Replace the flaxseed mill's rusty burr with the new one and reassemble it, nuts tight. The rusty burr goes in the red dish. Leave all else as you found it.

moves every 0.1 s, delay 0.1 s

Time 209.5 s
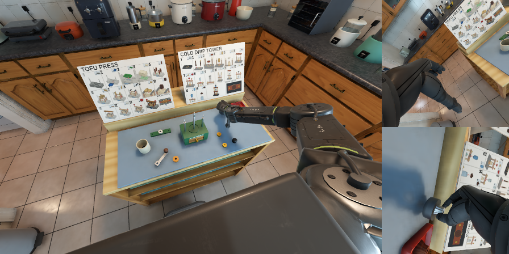C554 R553653396545564561420500559007t515526604i514552606m505538553r491535547l482535543e590578310 L362570261500600500529500404081t513510603i518411604m503411605r489410602l476412586e393532169 E483554

hold
hold
R500497499
R500488499
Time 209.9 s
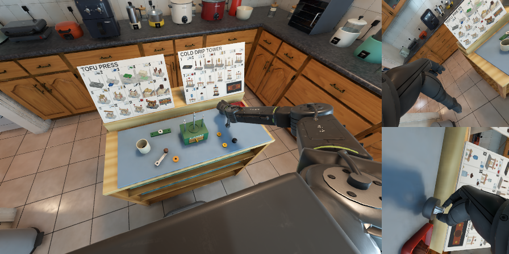C554 R553653396545565561420500559007t516526604i514552606m505538553r491535547l482535543e590578310 L362570261500600500529500404081t513510603i518411604m503411605r489410602l476412586e393532168 E483554

R500476499500498500500t499521492r500501500
R501457499500494500500
R501441498500489500500
R500428497500486500500e527453492
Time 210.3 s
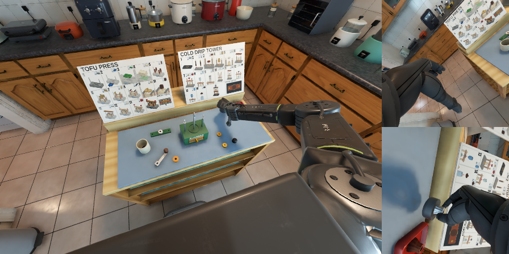C554 R553647396544565562418500558007t515526604i514552606m505538553r491536547l482535543e593574309 L362570261500600500529500404081t513510603i518411604m503411605r489410602l476412586e394532168 E483554

R498422494500483500500e528450487
R491421488500481500500e525449486
R482425480500479500500e521453484 Le498503501
R470435470500477501500e516460485 Le498504501
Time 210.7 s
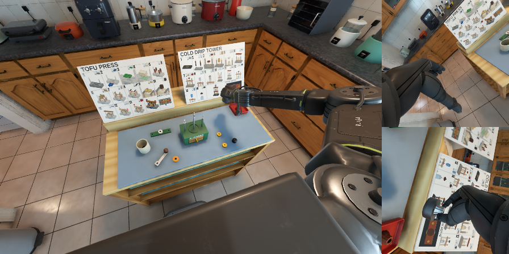C554 R552623394533564569409500542007t515526604i514552606m505538553r491536547l482535543e602558305 L362570261500600500529500404081t513510603i518411604m503411605r489410602l476412586e393532168 E483554

R460447461500476501500e512469486 Le499499501
R451464454500477501500e507482491
R445478449500478500500
R442491447500479500500
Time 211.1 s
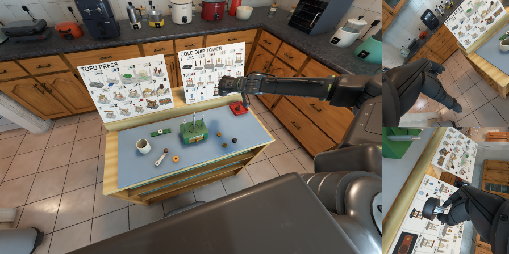C554 R539604384513564575402500517007t515526604i514552606m505538553r491536547l482535543e607547301 L362570261500600500529500404081t513510603i518411604m503411605r489410602l476412586e393533169 E483554

R441498446500480500500
R441503446500482500500
R442505447500483501500
R450505454500485501500
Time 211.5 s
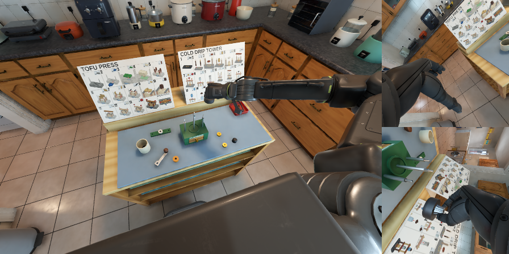C554 R519602367496564577400500495007t515526604i514552606m505538553r491536547l482535543e606547302 L362570261500600500529500404081t513510603i518411604m503411605r489410602l476412586e393532169 E483554

R461503463500488501500
R477501477
R489500488499496500500
hold
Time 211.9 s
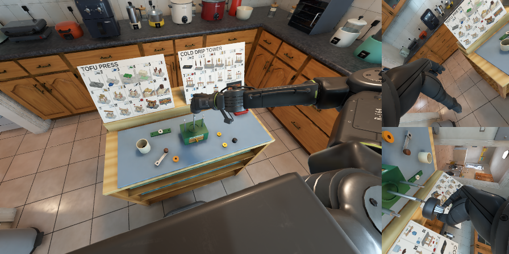C554 R505604354485564575402500481007t515526604i514552606m505538553r491536547l482535543e601549307 L363570261500600500529500404081t513510603i518411604m503411605r489410602l476412586e393532169 E483554

hold
hold
hold
hold
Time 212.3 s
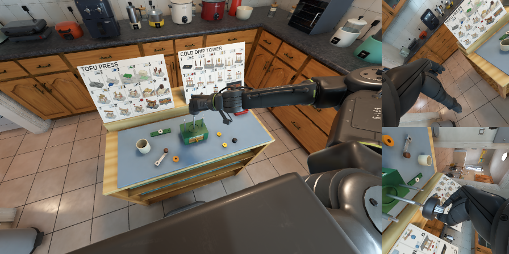C554 R504604353484565575402500479007t515526604i514552606m505538553r491536547l482535543e600549307 L362570261500600500529500404081t513510603i518411604m503411605r489410602l476412586e393532169 E483554

R501503498503500500500
R501507497505500500500
R501510496506501501500
R501510496
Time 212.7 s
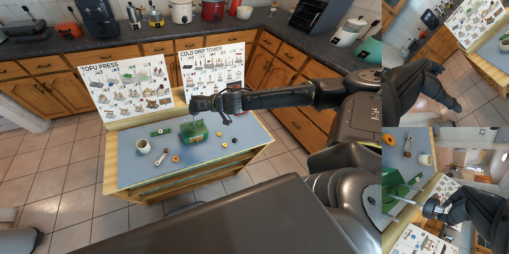C554 R504605353484563576402501479007t515526604i514552606m505538553r491536547l482535543e601551307 L362570261500600500529500404081t513510603i518411604m503411605r489410602l476412586e393532169 E483554

R501510497503500501500
R501510498t499521492i504476489
R501507499501500500500
hold
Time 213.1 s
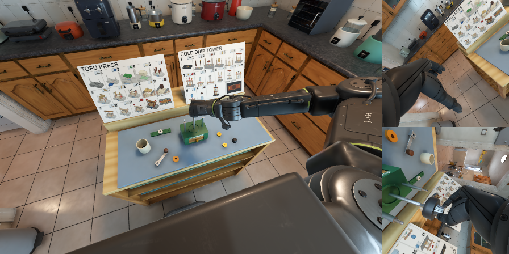C554 R504609352484560579402501480007t515526604i513552606m505538553r491536547l482535543e601555307 L362570261500600500529500404081t513510603i518411604m503411605r489410602l476412586e393532169 E483554

hold
hold
hold
hold
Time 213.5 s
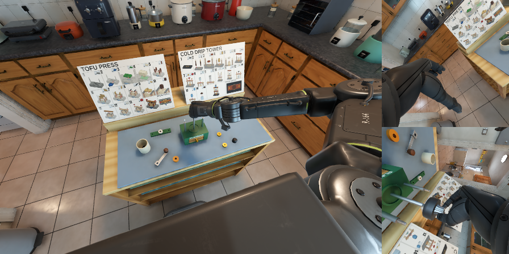C554 R504610352484560579402501480007t514526604i513552606m505538553r491536547l482535543e601556307 L362570261500600500529500404081t513510603i518411604m503411605r489410602l476412586e393532169 E483554

hold
R501498498
hold
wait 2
R501505499t498521492
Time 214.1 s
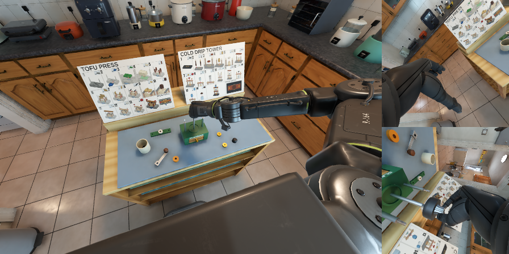C554 R504610352484560579402501480007t514526604i513552606m505538553r491536547l482535543e601556307 L362570261500600500529500404081t513510603i518411604m503411605r489410602l476412586e393532169 E483554

R501513499
R501525499
R501533499
R501539499
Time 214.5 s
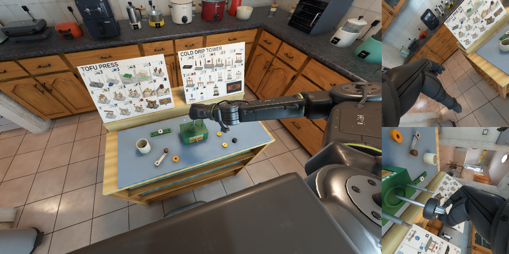C554 R504615352484560579402501480007t512526604i513552606m505538553r491536547l482535543e600558307 L362570261500600500529500404081t513510603i518411604m503411605r489410602l476412586e393532169 E483554

R501540498e492525501
R501541498e492525500
R501540497
R501537498t502521492
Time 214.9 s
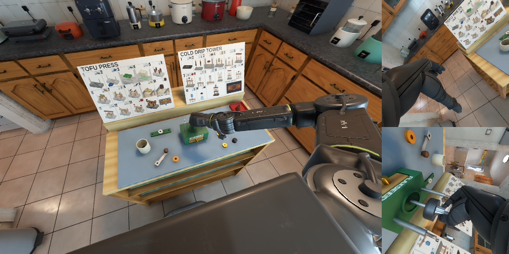C554 R504629352484560579402501480007t512526604i513552606m505538553r491536547l482535543e598567307 L362570261500600500529500404081t513510603i518411604m503411605r489410602l476412586e393532169 E483554

R501532497
R501524498
R501517498
R501510498
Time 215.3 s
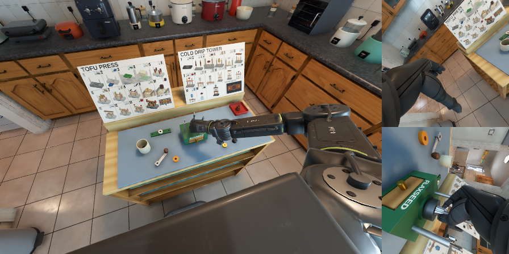C554 R504640352484560579402501480007t512525604i513552606m505538553r491536547l482535543e596575306 L362570261500600500529500404081t513510603i518411604m503411605r489410602l476412586e393532168 E483554

hold
hold
hold
hold
Rt501511497i502487496
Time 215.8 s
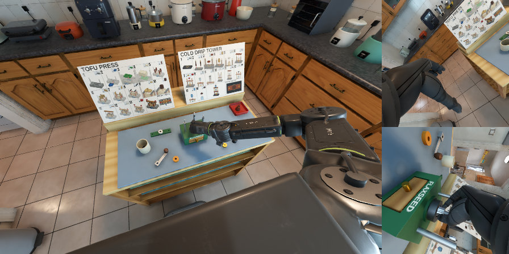C554 R504642352484559579402501480007t512525604i513552606m505538553r491536547l482535543e596577306 L362570261500600500529500404081t513510603i518411604m503411605r489410602l476412586e393532169 E483554

Rt501500500i500499500
Rt500499500i500501500
Rt500499500i500501500
Rt500499500i500502500
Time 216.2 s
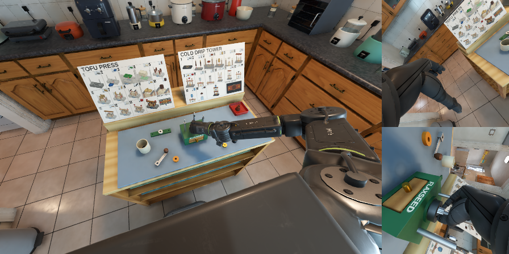C554 R504642352484560579402501480010t512523604i513554606m505538553r491536547l482535543e596577306 L362570261500600500529500404081t513510603i518411604m503411605r489410602l476412586e393532169 E483554

Rt500498500i500502500
Rt500492499i500508499m500499503r500500501l500500502
Rt500487500i500513499m500498504r500498505l500499503
Rt501487500i500514500m500498506r500499504l500498505
Ri500510500m500500505l500499503
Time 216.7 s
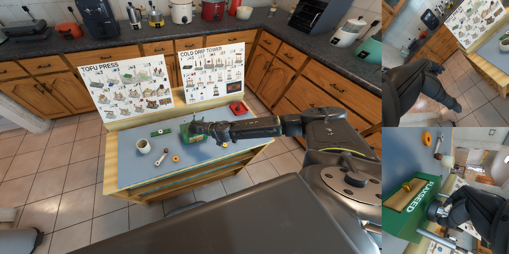C554 R504642352484560579402501480019t512517604i513561605m505537555r492535549l482534544e596577306 L362570261500600500529500404081t513510603i518411604m503411605r489410602l476412586e393532169 E483554

Rm500501505r500500502l500500503
Rl500500502
Rr500500502
Rm500500501r500500502
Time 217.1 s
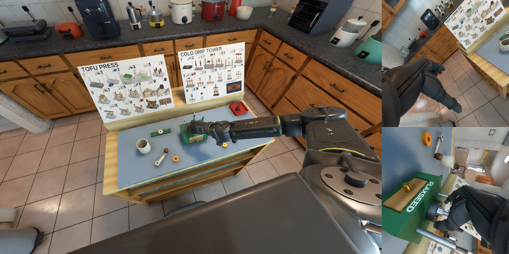C554 R504642352484560579402501480033t513508604i513571605m505537562r492534553l482533548e596577306 L362570261500600500529500404081t513510603i518411604m503411605r489410602l476412586e393532169 E483554

R502496495l501500501
R505490486
R508485477r500500501
R510482471
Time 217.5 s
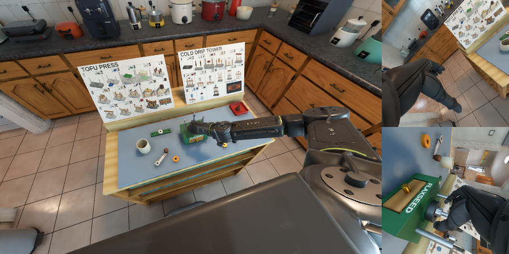C554 R505640350484559579402501480033t513508604i513571605m505537562r492534554l482533549e597576305 L362570261500600500529500404081t513510603i518411604m503411605r489410602l476412586e393532169 E483554

R510477469499501500500r500499501
R510469470498503501500
R507455476495508503500
R503439486491514506500e511471498
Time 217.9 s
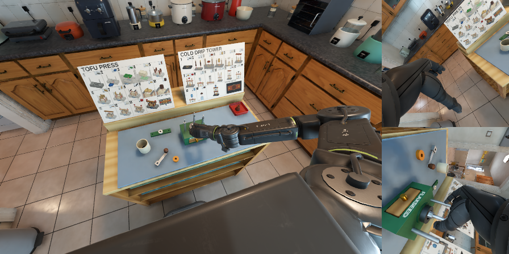C554 R508632340486560578402500482033t513508604i513571605m505537562r492534556l482533550e602572302 L362570261500600500529500404081t513510603i518411604m503411605r489410602l476412586e393532169 E483554

R490432493487520508500
R472434497484525510500
R451449496482527510500
R434469495483526510500
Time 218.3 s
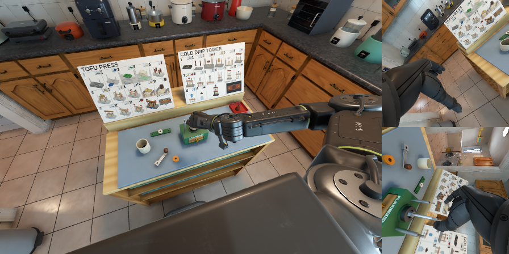C554 R503610338497571571401490506033t513508604i513571605m505537562r492533556l482533550e602564304 L362570261500600500529500404081t513510603i518411604m503411605r489410602l476412586e393532169 E483554

R424485494484525509500e405518552
R419494493485524509500e397519542
R417498492484524510500e391494534
R417500492484525511500e391464526
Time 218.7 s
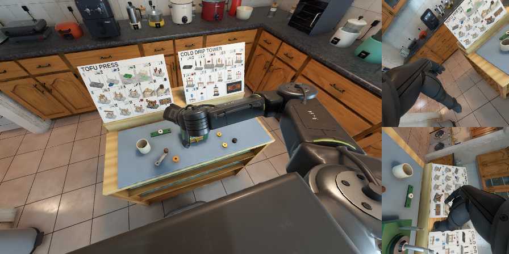C554 R479606335507583555408484537033t513508604i513571605m505537562r492533556l482533550e575568321 L363570261500600500529500404081t513510603i518411604m503411605r489410602l476412586e393532169 E483554

R419506493483528511500e393453514
R423515495481532512500e398465499
R430529496480534513500e411483488
R439544497481532513500e423496481
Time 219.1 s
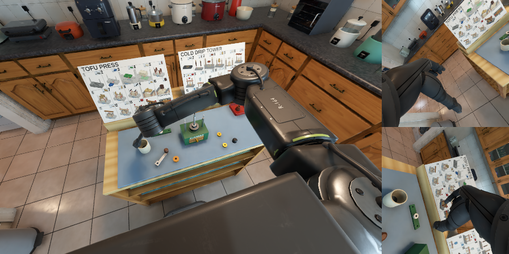C554 R453610333511594532428485568033t513508604i513571605m505537562r492533556l482533550e540558327 L363570261500600500529500404081t513510603i518411604m503411605r489410602l476412586e394532169 E483554

R452557498483528512500e441523478
R466567499484526512500e464556476
R480567500486522511500e483574475
R492560501489519509500e494571475
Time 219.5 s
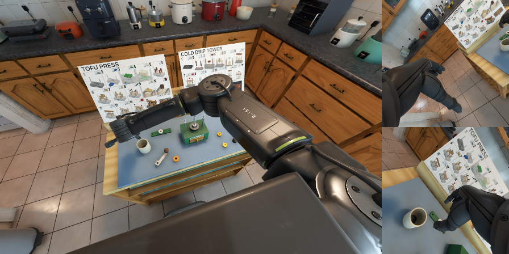C554 R437628331506599509456494590033t513508604i513571605m505537562r492533556l482533550e519563321 L363570261500600500529500404081t513510603i518411604m503411605r489410602l476412586e394532169 E483554

R499544501493513506500e499548481
R502526500
R502511500499503502500
hold
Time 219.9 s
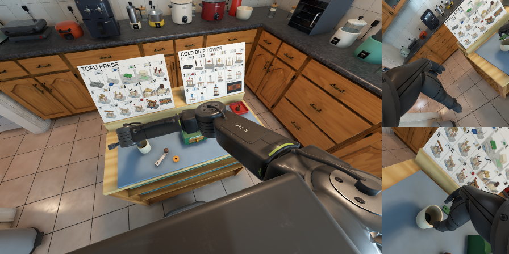C554 R435642331501600500470500595033t513508604i513571605m505537562r492533556l482533550e517581314 L363570261500600500529500404081t513510603i518411604m503411605r489410602l476412586e394532169 E483554

hold
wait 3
Ri500501500m500500501
Rt500496501i502505501m499501510
Rt500489500i504512500m499509527
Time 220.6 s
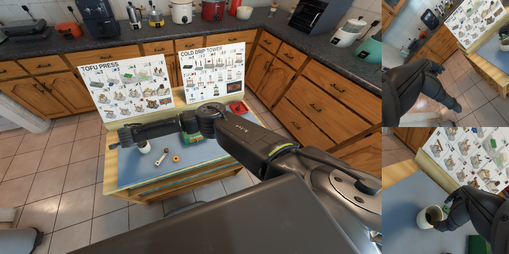C554 R435643332500600500470500595033t513508604i513571605m505537562r492533556l482533550e517582314 L363570261500600500529500404081t513510603i518411604m503411605r489410602l476412586e394532169 E483554

Rt500484499i505515499m499533539
Rt500486498i506513498m501550532
Rm501540516
Rm501525502
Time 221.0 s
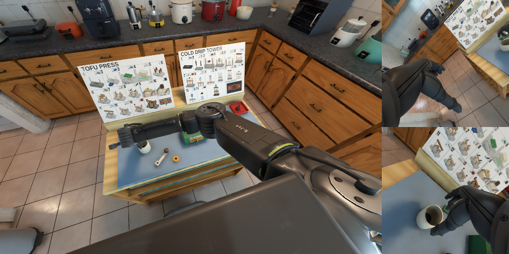C554 R435643332500600500470500595069t513493604i518586605m504564603r492533556l482533550e517582314 L363570261500600500529500404081t513510603i518411604m503411605r489410602l476412586e394532169 E483554

Rm500510499
Rt500499500
Rm500502500
R501504499t500507501i500492501m500494500
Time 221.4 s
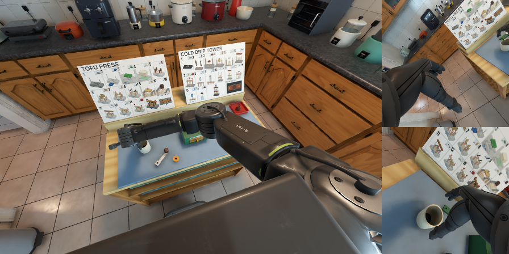C554 R435643332500600500470500595081t513490603i520589604m505589605r492533556l482533550e517582314 L363570261500600500529500404081t513510603i518411604m503411605r489410602l476412586e394532169 E483554

R500515499m500494500
R500525499t500506501m500494500e497519487
R501529500t500505501e497523485
R502525500t500501500m500498500
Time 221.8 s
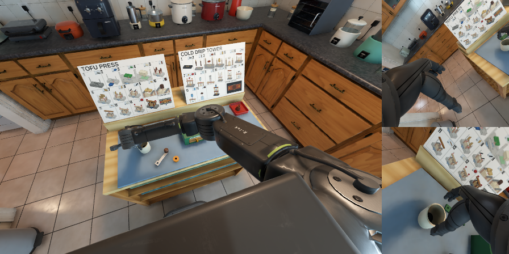C554 R435647331500600500470500595074t513496604i520581605m505584605r492533556l482533550e516584312 L363570261500600500529500404081t513510603i518411604m503411605r489410602l476412586e394532169 E483554

R502516500
hold
R501501499
hold
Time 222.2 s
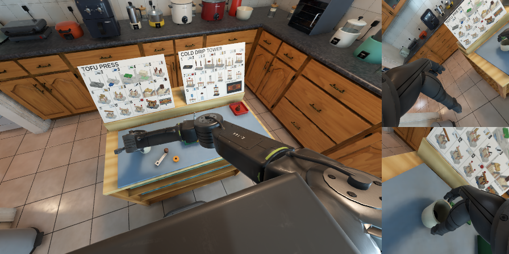C554 R435654332500600500470500595072t513497604i520581605m505582605r492533556l482533550e516589309 L363570261500600500529500404081t513510603i518411604m503411605r489410602l476412586e394532169 E483554

hold
Rt500506500i500494500m500494500
hold
Rt500506500i500494500m500494500
Rt500506500i500494500m500495500
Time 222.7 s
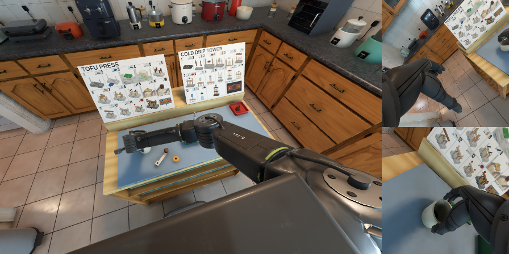C554 R435654332500600500470500595063t513501604i520577605m505578605r492533556l482533550e516589309 L363570261500600500529500404081t513510603i518411604m503411605r489410602l476412586e394532169 E483554

Rt500506500i500494500m500495500
Rt500505500i500494500m500495500
Rt500502500i500498500m500499500
Rt500510500i499495500m500496500r500500499
Rt500517499i499492500m500493499r500500497l500500498
Rt501520498i499490500m500491499
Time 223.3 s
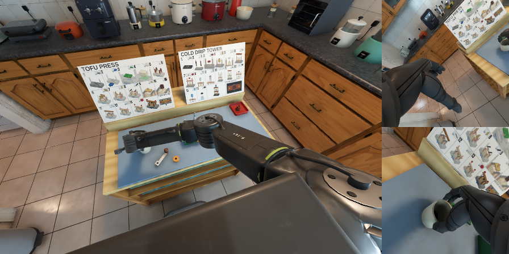C554 R435654332500600500470500595055t513505604i520572605m505573605r492533555l482533550e516589309 L363570261500600500529500404081t513510603i518411604m503411605r489410602l476412586e394532169 E483554

R501494499t501520498i499489500m500491499
R501485500m500490499r500500498l501500498
R501469500r500500498
R501452500i499490499r500500498l501500498
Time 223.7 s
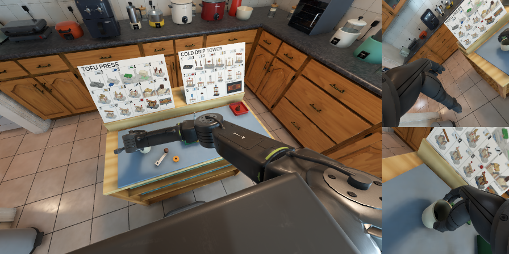C554 R435652331500600500470500595052t513507604i520571606m505572605r492533553l482533547e516589310 L363570261500600500529500404081t513510603i518411604m503411605r489410602l476412586e394532169 E483554

R502436499e504465520
R502426500r500500498l500500498e500441526
R505421501e501421528
R512420503e504416524
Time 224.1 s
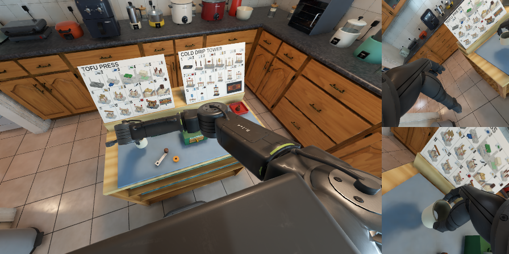C554 R435634332499600500470500595052t513507605i520571605m505572605r492533550l483533545e518579316 L363570261500600500529500404081t513510603i518411604m503411605r489410602l476412586e394532169 E483554

R522423506r500501498l500501499e515415520
R535429510e529415515
R549441514e539414509
R562455518e552425505
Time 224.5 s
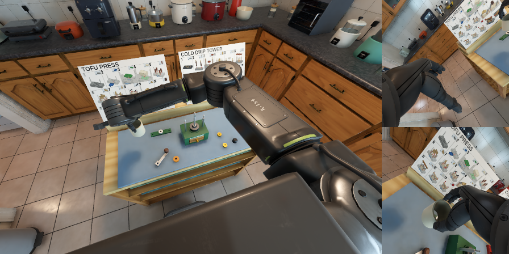C554 R440609333499600501470499595052t513507605i520571605m505572605r492534548l482534544e523551323 L363570261500600500529500404081t513510603i518411604m503411605r489410602l476412586e394532169 E483554

R571470521
R576484523
R578494524
R578501524e576500497
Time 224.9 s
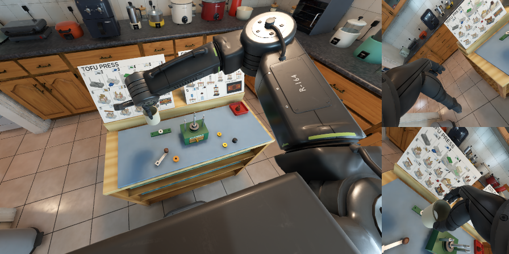C554 R461597340499600501470499595052t513507605i520571605m505572605r492534548l482534544e542532326 L363570261500600500529500404081t513510603i518411604m503411605r489410602l476412586e394532169 E483554

R578504524e575502491
R578505523e575504485
R572504521e568507482
R561504517e554509482
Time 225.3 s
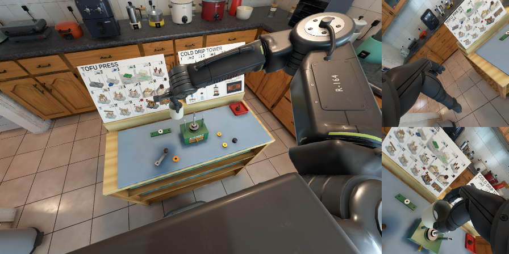C554 R487598348499600500470500595052t513507605i520571605m505572605r492534548l482534544e568533323 L363570261500600500529500404081t513510603i518411604m503411605r489410602l476412586e394532168 E483554

R543503512e539506485
R525502507
hold
hold
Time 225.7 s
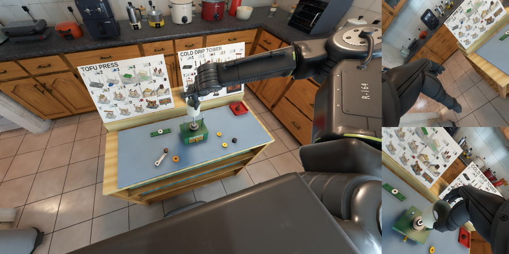C554 R503599353500600500470500595052t513507605i520571605m505572605r492534548l482534544e583535318 L362570261500600500529500404081t513510603i518411604m503411605r489410602l476412586e393533169 E483554

hold
hold
R500502499500500499500
R499506500
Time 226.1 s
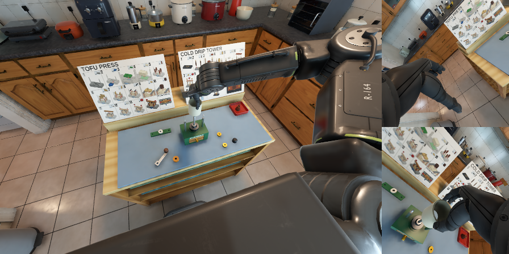C554 R504599353500600500470500595052t513507605i520571605m505572605r492534548l482534544e584535318 L363570261500600500529500404081t513510603i518411604m503411605r489410602l476412586e394532169 E483554

R499511500
R499515500
R500520499
R501526499
